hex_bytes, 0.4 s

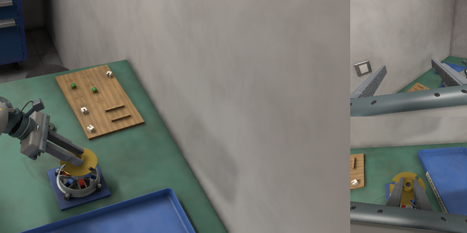R -143 1097 900, 77 64 6, 8 0 -100, 27. L -419 759 1376, 95 7 -30, -30 -6 -95, 128. Camera 1222, 8 71 70, 99 -12 0

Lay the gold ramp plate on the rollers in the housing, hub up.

7C881282D800800800DA07FE7FB802800800800000
